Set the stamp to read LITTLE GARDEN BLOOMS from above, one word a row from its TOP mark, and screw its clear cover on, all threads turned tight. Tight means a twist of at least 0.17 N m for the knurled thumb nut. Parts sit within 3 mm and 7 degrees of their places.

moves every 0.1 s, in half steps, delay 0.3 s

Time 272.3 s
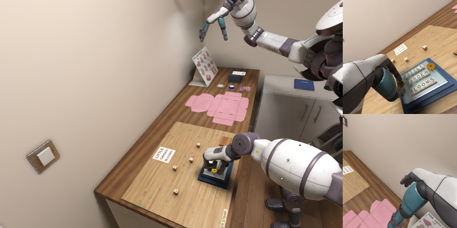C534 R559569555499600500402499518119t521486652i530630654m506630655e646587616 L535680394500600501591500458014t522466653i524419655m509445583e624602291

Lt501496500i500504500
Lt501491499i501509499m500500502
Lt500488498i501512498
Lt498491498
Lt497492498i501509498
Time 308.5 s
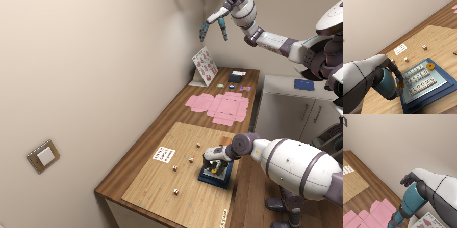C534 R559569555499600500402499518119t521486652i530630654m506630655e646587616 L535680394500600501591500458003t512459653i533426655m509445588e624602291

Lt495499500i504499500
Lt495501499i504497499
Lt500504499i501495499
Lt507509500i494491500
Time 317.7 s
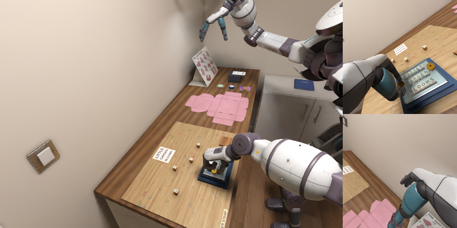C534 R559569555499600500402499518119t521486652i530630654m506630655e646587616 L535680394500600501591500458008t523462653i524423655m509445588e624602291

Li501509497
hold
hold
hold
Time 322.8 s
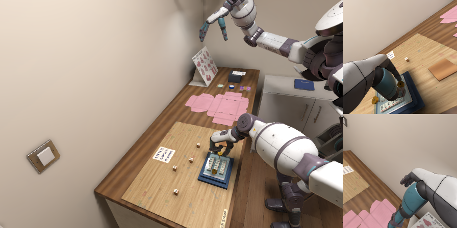C534 R559569555499600500402499518119t521486652i530630654m506630655e646587616 L548680420501600501591499458010t522464653i523421655m509445593e607606301

Lt500494498i500507498m500501496
Li501506498
Lt500493498i501507498m500500496
Lm500500496
Lm500500496
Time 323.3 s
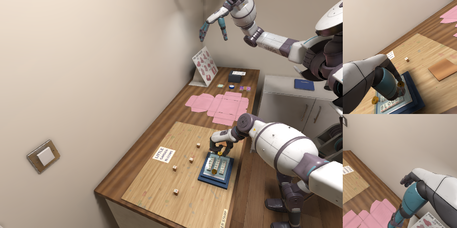C534 R559569555499600500402499518119t521486652i530630654m506630655e646587616 L548680420501600501591499458008t522463653i524423655m509446590e607606301

Lm500500496
hold
Lt501493499m500500496
hold
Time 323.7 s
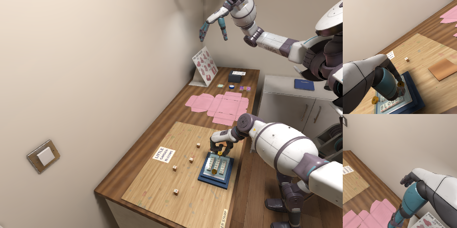C534 R559569555499600500402499518119t521486652i530630654m506630655e646587616 L548680420501600501591499458007t522462653i524423655m509446585e607606301

Lm500500496
hold
hold
Lm500498498
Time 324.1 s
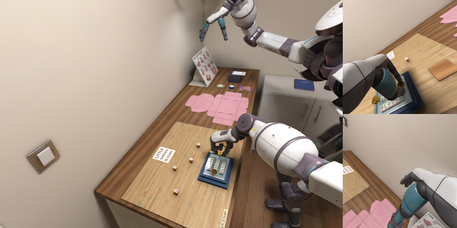C534 R559569555499600500402499518119t521486652i530630654m506630655e646587616 L548680420501600501591499458007t522462653i524423655m509446581e607606301

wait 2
Lt501497499i501503499m500501502
Lt500504500i500496500m500502504
Lt500505500i500495500m500501505
hold
Lm500500503
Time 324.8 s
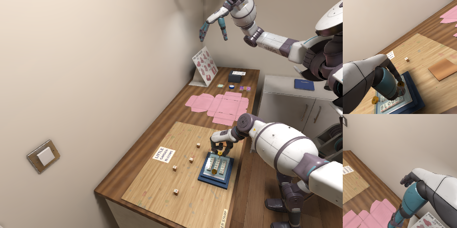C534 R559569555499600500402499518119t521486652i530630654m506630655e646587616 L548680420501600501591499458009t522463653i524422655m509445580e607606301

hold
Lt500499500i500501500m500500502
Lt500495499i500505499m500500502
Lt501491499i501510499
Lt501488498i501512498
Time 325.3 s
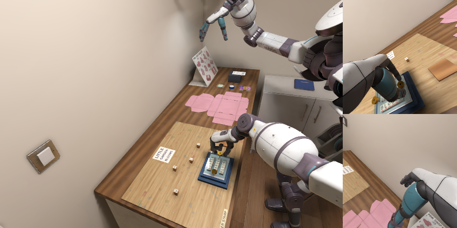C534 R559569555499600500402499518119t521486652i530630654m506630655e646587616 L548680420501600501591499458015t522467653i524418655m509445585e607606301

Lt499490499m500500501
Lt497491499i502509498
Lt497491498i504509498
Lt496490498i505510498m500500501
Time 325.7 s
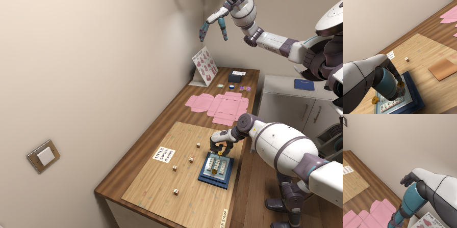C534 R559569555499600500402499518119t521486652i530630654m506630655e646587616 L548680420501600501591499458007t522462653i524423655m509445586e607606301

Lt496489498i506511497
Lt495488498i505511497
Lt496487498i505512497
Lt498486498i503512497
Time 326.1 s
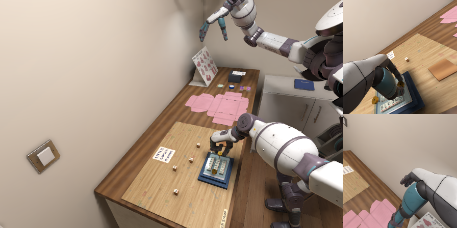C534 R559569555499600500402499518119t521486652i530630654m506630655e646587616 L548680420501600501591499459006t516461653i529424655m509446587e607606301

Lt499487499i501512498
Lt496496500i502502500
Lt495500500i504499500
Li504497500
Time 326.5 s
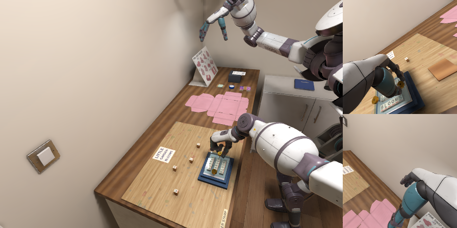C534 R559569555499600500402499518119t521486652i530630654m506630655e646587616 L548680420501600501591499459000t508457653i537429655m509446588e607606301

Lt501504500i500495500
Lt508508500i493492500
Lt514509500i486491500
Lt515508500i486494500
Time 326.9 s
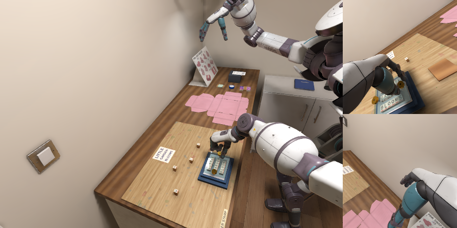C534 R559569555499600500402499518119t521486652i530630654m506630655e646587616 L548680420501600501591499459000t504457654i540427655m509446588e607606301

Lt510501499i490500499
Lt505494499i496507499
Lt503489498i500511498
Lt500490498i502511498
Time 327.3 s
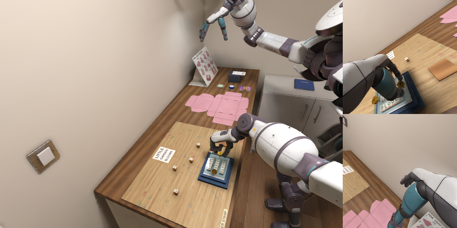C534 R559569555499600500402499518119t521486652i530630654m506630655e646587616 L548680420501600501591499458013t520466654i525419655m509446588e607606301

Lt499490498
Lt498490498i503510498
Lt497490498i504510497
Lt496489498i505511497
Lt495488498i505512497
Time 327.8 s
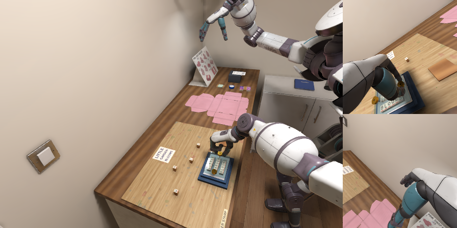C534 R559569555499600500402499518119t521486652i530630654m506630655e646587616 L548680420501600501591499458008t520463653i525423655m509446588e607606301

Lt496486498i505512497
Lt497486498i504513497
Lt499487499
Lt497496500i503503500
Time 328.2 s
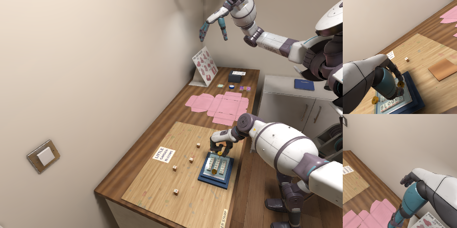C534 R559569555499600500402499518119t521486652i530630654m506630655e646587616 L548680421501600501591499458005t514461653i531425655m509446588e607606301

Lt496499500i503500500
Lt495501500i504498500
Lt498503500i501497500
Lt505507500i496493500
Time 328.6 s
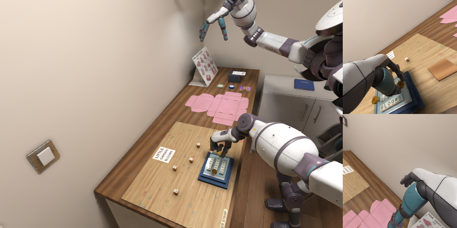C534 R559569555499600500402499518119t521486652i530630654m506630655e646587616 L548680420501600501591499459000t507456653i538429655m509446588e607606301

Lt513509500i489491500
Lt516509500i486492500
Lt512504500i488497500
Lt507497499i494504499
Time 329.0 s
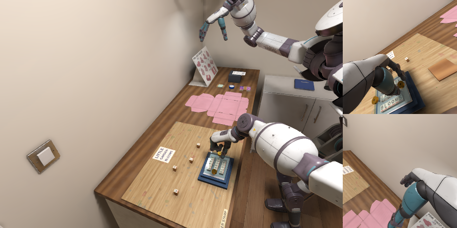C534 R559569555499600500402499518119t521486652i530630654m506630655e646587616 L548680420501600501591499458004t507460654i537425655m509446588e607606301

Lt503491498i498510498
Lt502489498i501511498
Lt499491498i502510498
Lt498491498
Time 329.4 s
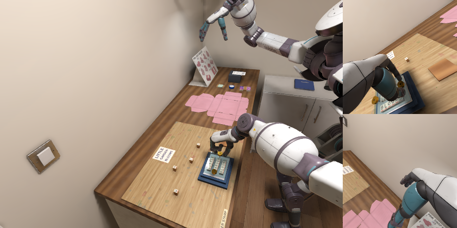C534 R559569555499600500402499518119t521486652i530630654m506630655e646587616 L548680420501600501591499458010t521464653i524421654m509446588e607606301

Lt497491498i504509498
Lt496490499i505510498
Lt495489499i505511498
Lt496488499i505511498
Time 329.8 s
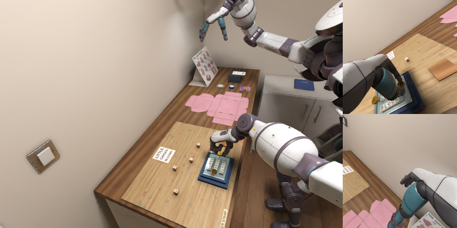C534 R559569555499600500402499518119t521486652i530630654m506630655e646587616 L548680420501600501591499459007t520462653i525423654m509446588e607606301

Lt497487498i504512497
Lt499487498i503512497
Lt500487498
Lt496498500i503501500
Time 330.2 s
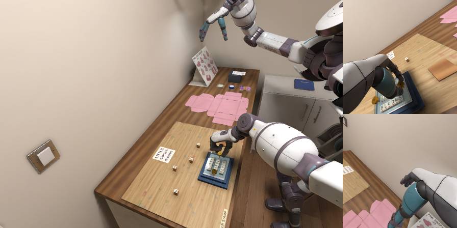C534 R559569555499600500402499518119t521486652i530630654m506630655e646587616 L548680421501600501591499459003t512459654i533426655m509446588e607606301

Lt495500500i504498500
Lt496502500i503497500
Lt502506500i499494500
Lt509509500i491492500
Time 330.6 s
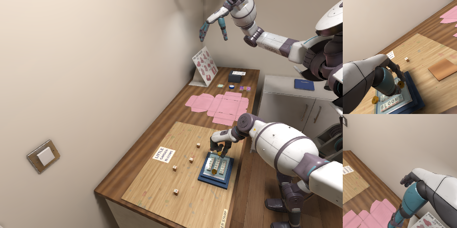C534 R559569555499600500402499518119t521486652i530630654m506630655e646587616 L548680420501600501591499459000t506456653i538430655m509446588e607606301

Lt515509500i486492500
Lt514505500i487495500
Lt509500499i492501499
Lt505493499i497507499
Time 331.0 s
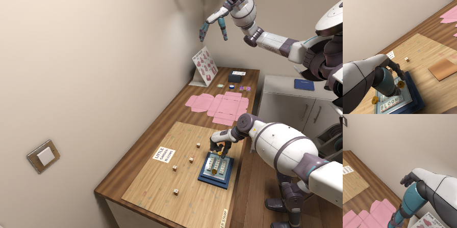C534 R559569555499600500402499518119t521486652i530630654m506630655e646587616 L548680420501600501591499458008t510462654i535422655m509446588e607606301

Lt502489498i500511498
Lt499490498i501510498
Li502509498
Lt498491498i503509498
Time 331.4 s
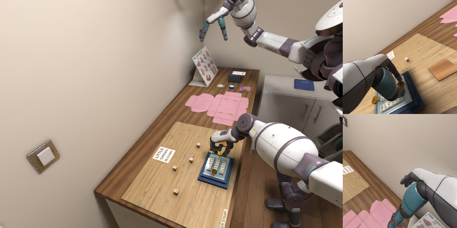C534 R559569555499600500402499518119t521486652i530630654m506630655e646587616 L548680420501600501591499458009t521463653i524422654m509446588e607606301

Lt497490498i505510498
Lt495489498i505510497
Lt495488498i505511497
Lt496487498i504512497
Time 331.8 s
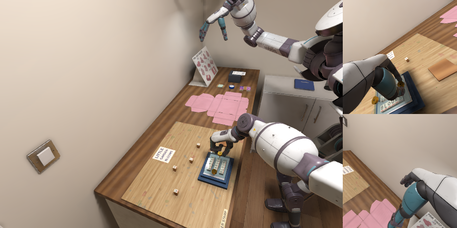C534 R559569555499600500402499518119t521486652i530630654m506630655e646587616 L548680420501600501591499458007t520462653i526423655m509446588e607606301

Lt497486499i503512498
Li502512498
Lt496496500i503503500
Lt495499499i504500499
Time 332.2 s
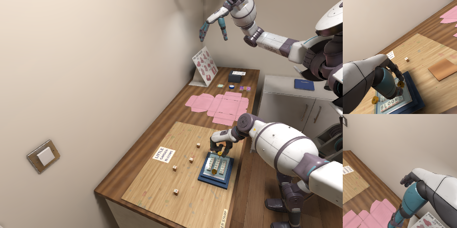C534 R559569555499600500402499518119t521486652i530630654m506630655e646587616 L548680420501600501591499459003t511459653i534427655m509446588e607606301

Lt495501499i504498499
Lt499503500i501496500
Lt506507500i494492500
Lt514509500i488491500
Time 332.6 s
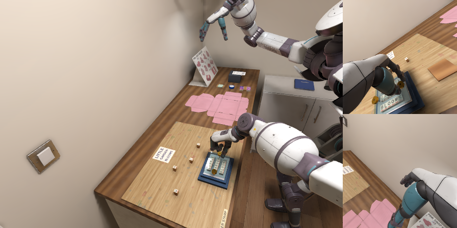C534 R559569555499600500402499518119t521486652i530630654m506630655e646587616 L548680420501600501591499459000t505457653i539429655m509446588e607606301

Lt516508500i485493500
Lt512503500i490499500
Lt506496499i495505499
Lt502490498i499510498
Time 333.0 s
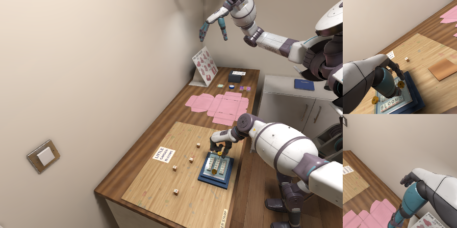C534 R559569555499600500402499518119t521486652i530630654m506630655e646587616 L548680420501600501591499458010t513463653i532421654m509446588e607606301

Lt501489498i500511498
Lt499490498i502510498
L500500500t498490498i503510498
Lt496490498i504510497
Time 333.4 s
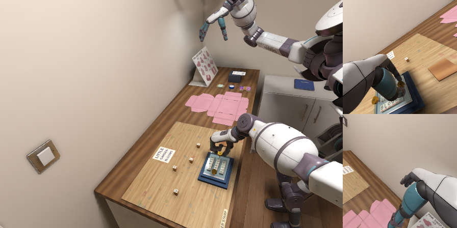C534 R559569555499600500402499518119t521486652i530630654m506630655e646587616 L548680420501600501591499458009t521463653i523422654m509446588e607606301

Lt495489498i505511497
Lt495488498i505512497
Lt496487499i505512498
Lt498487499i504512498
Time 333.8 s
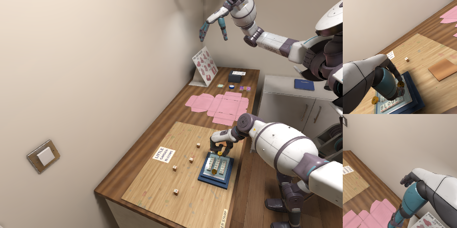C534 R559569555499600500402499518119t521486652i530630654m506630655e646587616 L548680421501600501591499458007t517462653i527423655m509446588e607606301

Lt499487499i503512498
hold
Lt496498500i503501500
Lt495501500i504498500
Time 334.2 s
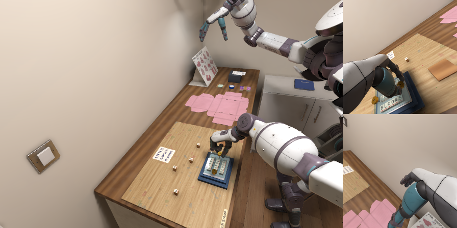C534 R559569555499600500402499518119t521486652i530630654m506630655e646587616 L548680421501600501591499459000t509457654i536429655m509446588e607606301

Lt497503500i503496500
Lt503507500i497493500
Lt511509500i490491500
Lt516509500i486492500
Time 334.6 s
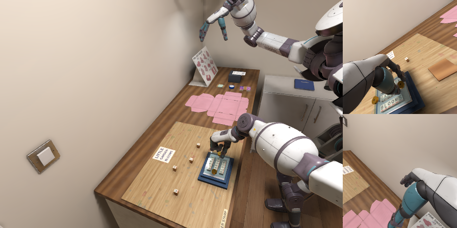C534 R559569555499600500402499518119t521486652i530630654m506630655e646587616 L548680420501600501591499459000t504457654i540429655m509446588e607606301

Lt513505499i488496499
Lt508498499i493502499
Lt504492498i498508498
Lt502489498i500511498
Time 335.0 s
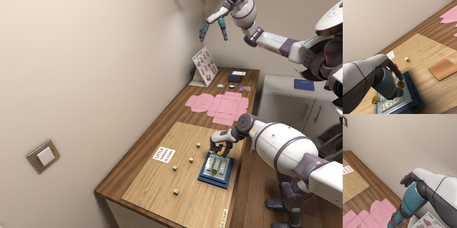C534 R559569555499600500402499518119t521486652i530630654m506630655e646587616 L548680420501600501591499458013t519466654i527419655m509446588e607606301

Lt499491498i501510498
Li502509498
Lt497491498i504509498
Lt496490499i505510498
Lt495489499i505510498
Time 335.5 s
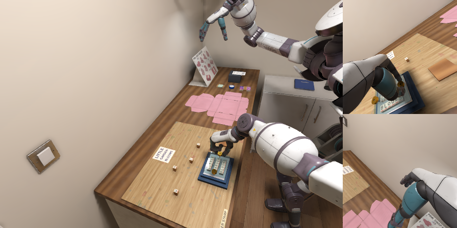C534 R559569555499600500402499518119t521486652i530630654m506630655e646587616 L548680420501600501591499458007t521462653i524423654m509446588e607606301

Lt496488499i505511498
Lt496487498i504512497
Lt498486498i503512497
Li501511497
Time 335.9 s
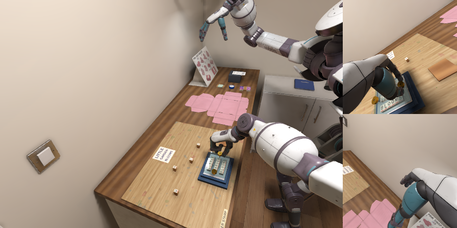C534 R559569555499600500402499518119t521486652i530630654m506630655e646587616 L548680421501600501591499459005t515461654i530425655m509446588e607606301

Lt496496500i503502500
Lt495499500i504499500
Lt496501500i504498500
Lt501504500i500495500
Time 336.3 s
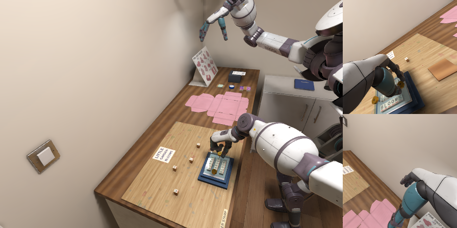C534 R559569555499600500402499518119t521486652i530630654m506630655e646587616 L548680420501600501591499459000t508457653i537429655m509446588e607606301

Lt508508500i493492500
Lt514509500i486491500
Lt515508500i486494500
Lt510501499i491500499
